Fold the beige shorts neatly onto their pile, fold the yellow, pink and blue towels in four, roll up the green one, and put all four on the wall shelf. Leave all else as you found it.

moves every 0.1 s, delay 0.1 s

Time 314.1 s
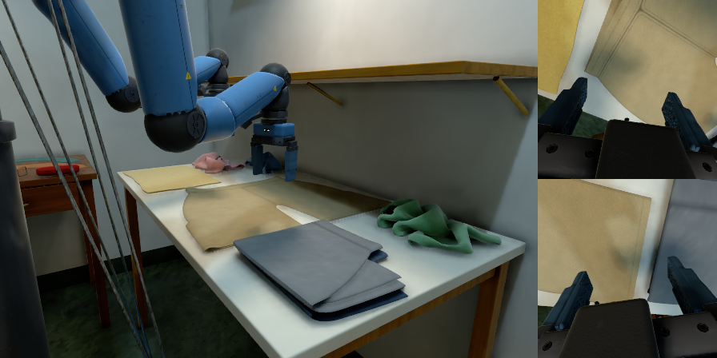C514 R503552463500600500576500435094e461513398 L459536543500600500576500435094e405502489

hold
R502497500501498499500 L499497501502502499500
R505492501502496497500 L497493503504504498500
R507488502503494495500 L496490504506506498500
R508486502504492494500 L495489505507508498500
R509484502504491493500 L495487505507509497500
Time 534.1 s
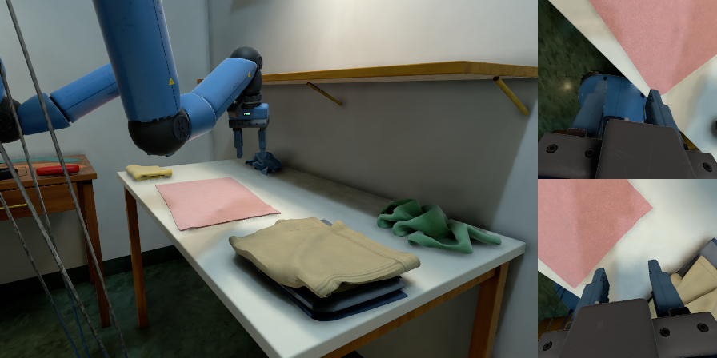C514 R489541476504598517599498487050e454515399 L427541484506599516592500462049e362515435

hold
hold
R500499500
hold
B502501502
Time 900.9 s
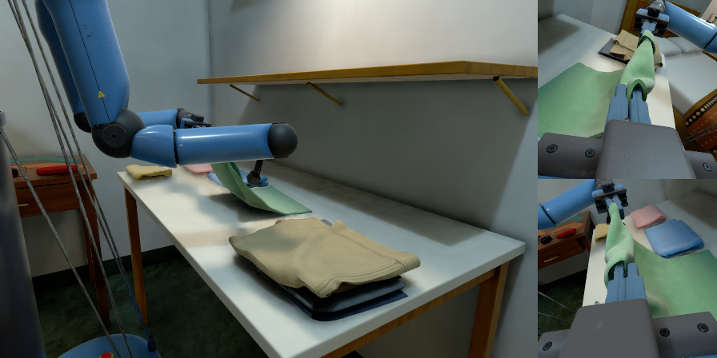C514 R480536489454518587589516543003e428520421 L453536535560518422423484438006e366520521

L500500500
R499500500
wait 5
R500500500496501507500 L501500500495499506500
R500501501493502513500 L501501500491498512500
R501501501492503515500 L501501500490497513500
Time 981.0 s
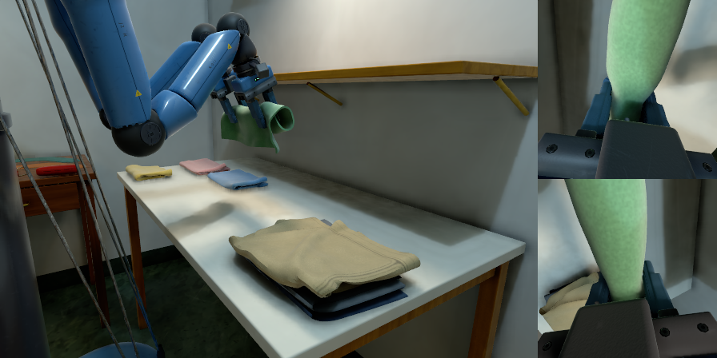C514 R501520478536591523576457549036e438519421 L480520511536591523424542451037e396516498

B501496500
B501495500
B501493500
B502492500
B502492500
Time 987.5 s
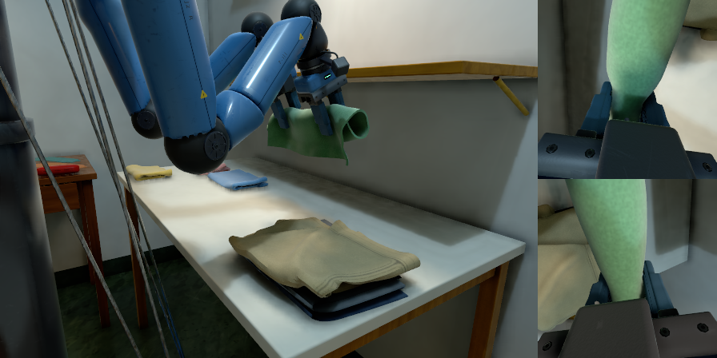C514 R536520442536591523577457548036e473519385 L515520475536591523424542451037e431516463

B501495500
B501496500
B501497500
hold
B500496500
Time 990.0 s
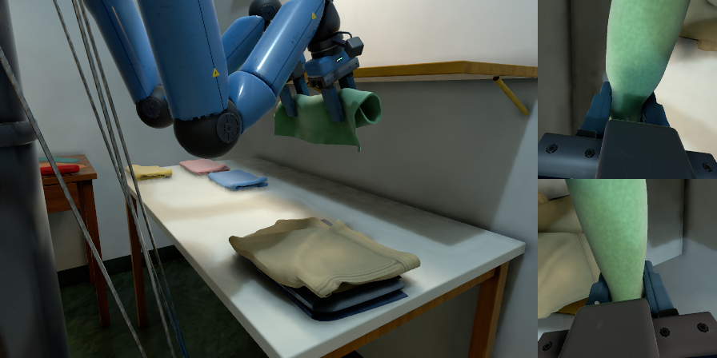C514 R540511437536591523577458548036e478511381 L519511471536591523424542451037e436508458

R500482500e499480499 L500481500e499480500
R500480500e500480500 L500480500e500480500
R500480500e500480500 L500480500e500480500
R500484500e498481497 L500484500e497481500
R500492500e496487496 L500492500e496487500
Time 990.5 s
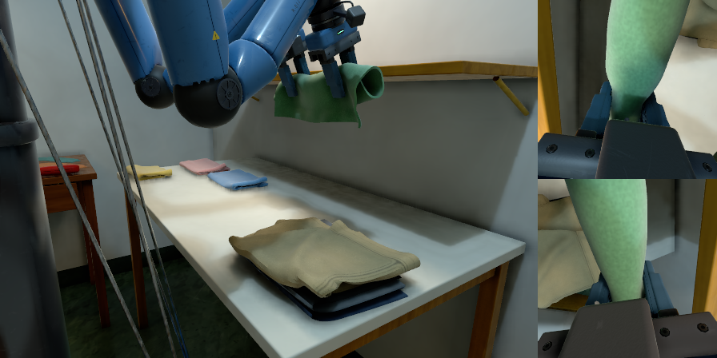C514 R540499438536590523576457548036e478500382 L519499471536591523424542451037e437497458

hold
hold
hold
R500499500 L500499500
hold
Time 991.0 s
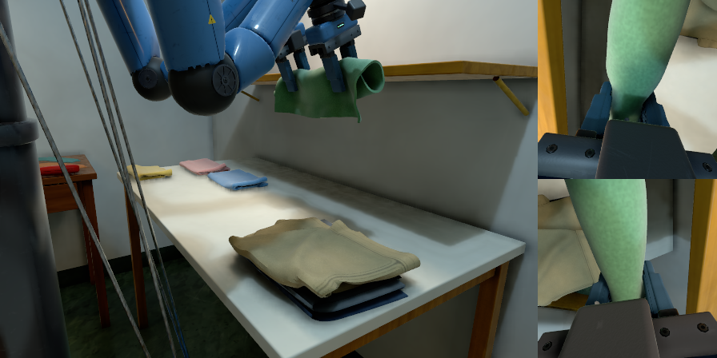C514 R540498438536590523576457548036e477497381 L519498471536591523424542451037e435494458

hold
hold
R500492500501500498500 L500492500501500498500
R502485500503500496500 L501485500503500496500
R502482500504500494500 L502482500504500495500
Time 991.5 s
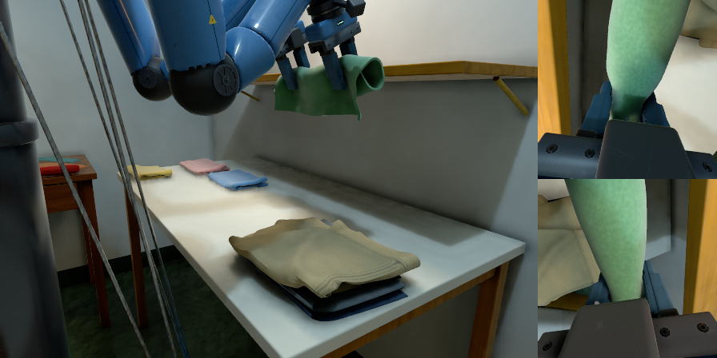C514 R540495438538589524576455548036e477497381 L519495471538590524425545452037e436494458

R502480499504500494500 L503481499504500494497
R503478499504500493500 L503478500504500493496
R504477500505500492497 L504477500505500493508
R505476501505500492496 L505476500506500492500
R506476500505500492507 L506475500506500491500
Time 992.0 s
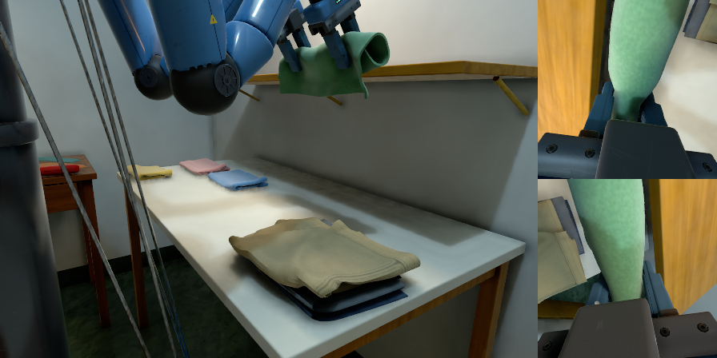C514 R542484437549582531569442544036e477496381 L521484471548582531431557456033e437493457

R506475500505500492500 L506475501505500491497
R507475501506500491500 L507475500505500492500
R510475502504500493500 L510475501505500494500
R514474503503500496490 L514475504503500496500
R521475507502500497500 L520476507502500497500
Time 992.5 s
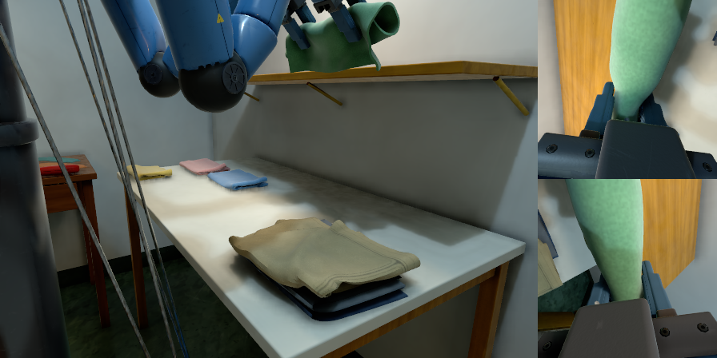C514 R547470438559571538560430538034e480496384 L526470471559571538440570462032e441492455

R526479510502500497500 L525478510502500497500
R527484512 L527484512
R527490512501500498500 L527490512501500498500
R526496512500500500507 L526495513500500500503
R525499512499500502500 L525498513498500502500
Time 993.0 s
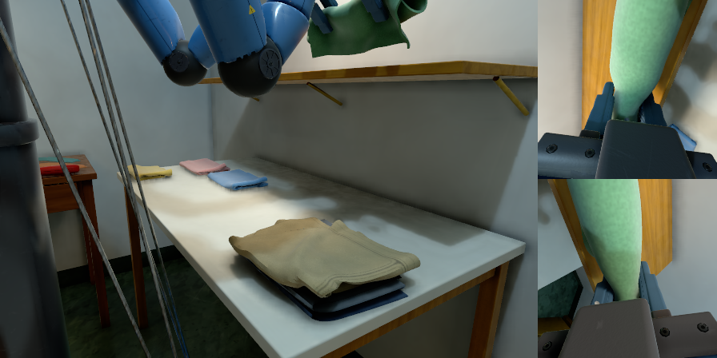C514 R561462444562568539558427537027e492490393 L540462477562568540442573464032e453485456

R525499514498500502500 L526500514498500502500
R526500514498500502500 L526501514498500502500
R526501514498500503497 L526500514498500503497
R525501514499500503500 L525500514
R522500513499500502500 L522500513499501502500
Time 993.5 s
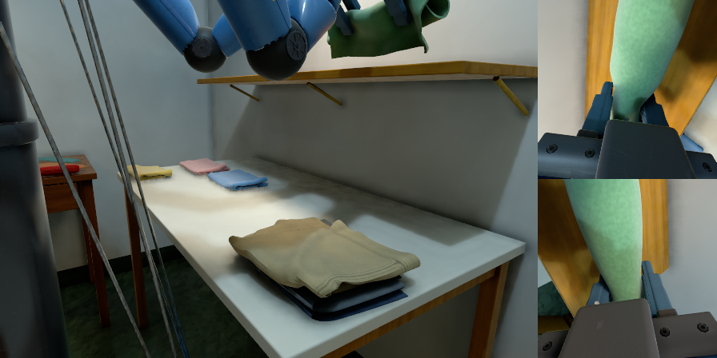C514 R575462451558573537562432539035e503484399 L554462484558573537439569461035e464478460

R518499510499500501509 L518500510499501502490
R510499506 L510499506
R503499502 L502499502500500500509
hold
L499499499
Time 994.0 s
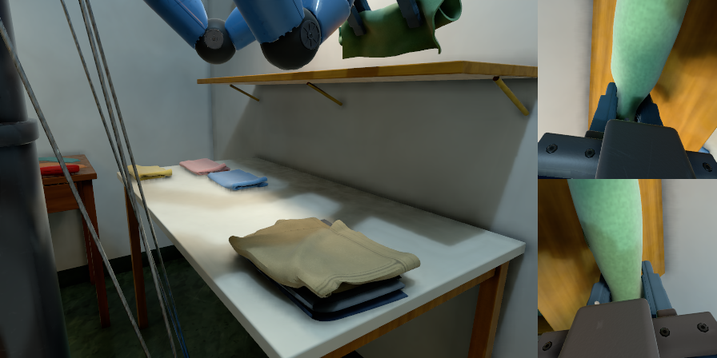C514 R582462455557574536563433540034e508479402 L561462488556574536437567461025e469473463

hold
L500500500500500500497
hold
hold
L499499499500500500509
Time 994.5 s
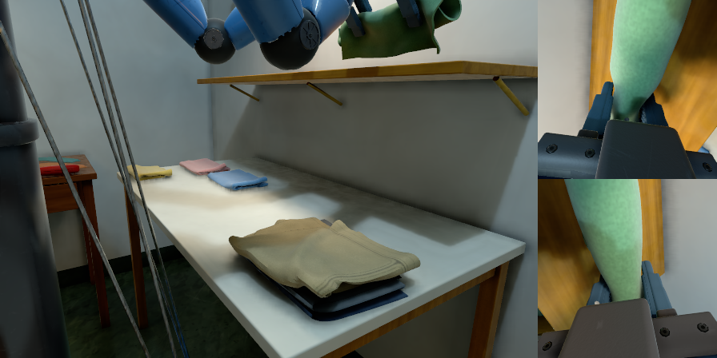C514 R582462455557574536563433540034e508479402 L561462488556574536437567461034e469473463

L499499499
hold
hold
R500499499
hold
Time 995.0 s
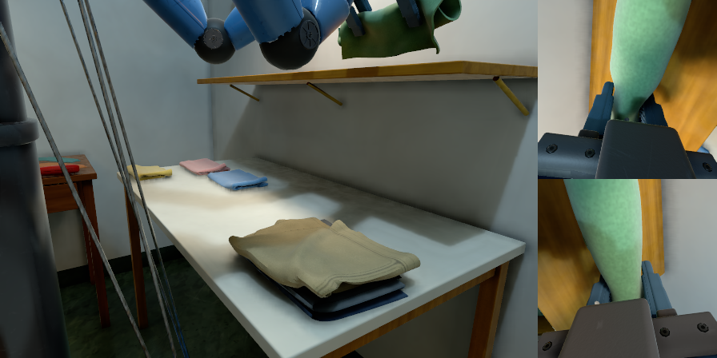C514 R582462455557574536563433540034e508479402 L561462488556574536437567461034e469473463

hold
hold
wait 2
R506500504499500502500 L506500504499500501500
R513501509498500504500 L513500509498500503500
R517501511497500505500 L517501512497500504500
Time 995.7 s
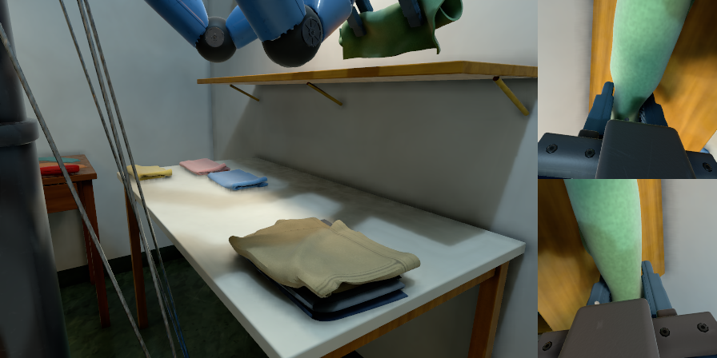C514 R584462456555576535564435540034e509478402 L563462489555575535436566460034e470472464

R518502512497500505500 L518502512496500505500
R518502512497500505500 L518502512496500505500
R517502512496500505500 L518501512496500505500
R517501511496500506500 L517502511496500506500
R516502511496500506500 L517502510496500506500
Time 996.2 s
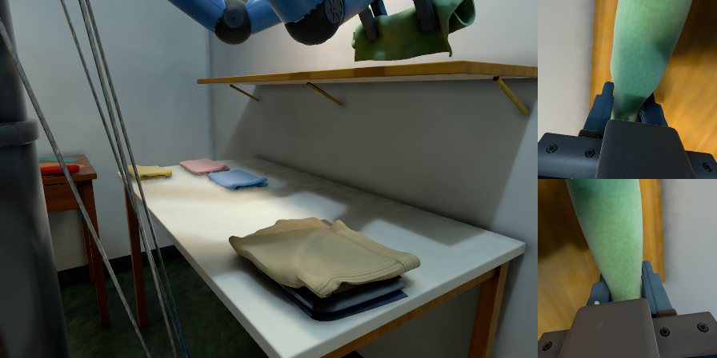C514 R594464463547583530570444545034e517469408 L573464496547583530430556455034e479462469

R516503510496500507500 L516503510496500506500
R515505510496500507500 L515504510496500507500
R514508509495500507500 L514508510495500507500
R513511508495500507500 L513511508495500506500
R509513505496500506500 L508513506496500506500
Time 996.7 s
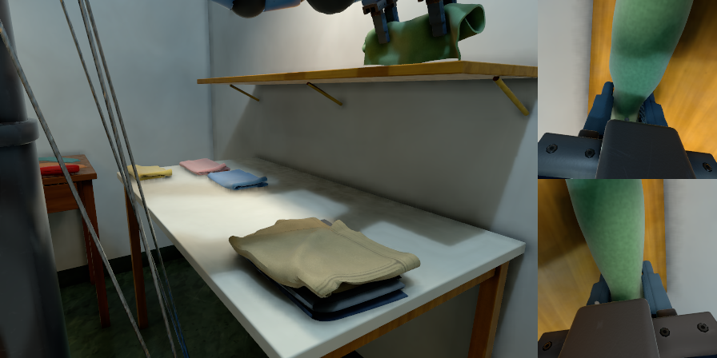C514 R603467468535591522577459549034e526456413 L582467501536591522424542451033e487446474

R503513502497500506500 L503513502496500506500
R496512498497500505500 L496512497496500505500
R491510494497500505500 L491510494497500505500
R488510492497500505500 L488510493497500505500
R488510492497500504500 L488509492497500505500
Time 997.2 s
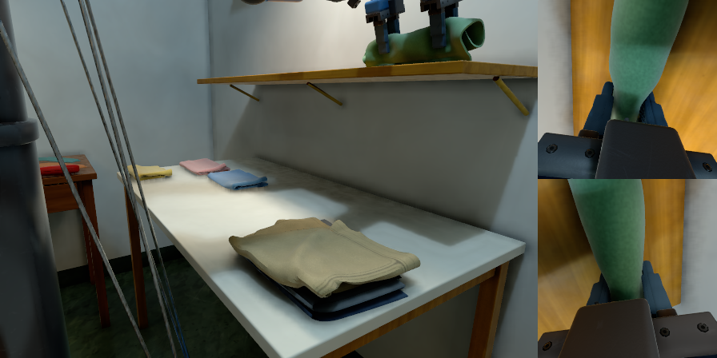C514 R602474468525595516581470551034e529451415 L581474501526595516420530449033e490438476

R488510493497500504500 L489510493497500504500
R490509494497500505500 L490510493497500504500
R491509494497500505500 L491510494497500504500
R492509494497500504500 L492508495498500504500
R492508495497500504500 L492507495498500504500
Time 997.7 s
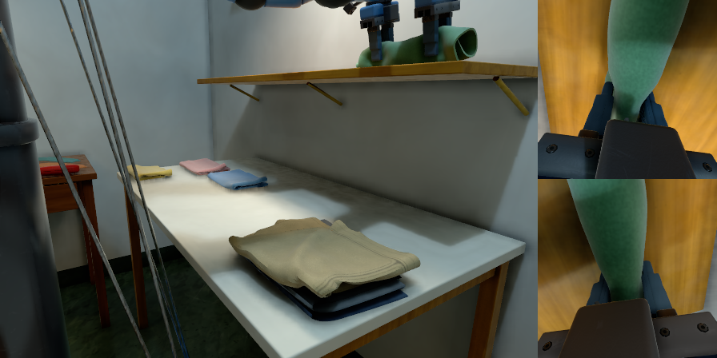C514 R597480464517598511583480552034e527453414 L576480497518598511418521447033e489442476

R492507496498500503500 L492507495498500504500
R493506496498500503500 L493507496498500503500
R494505496498500503500 L494506496498500502500
R497503498
L498502499
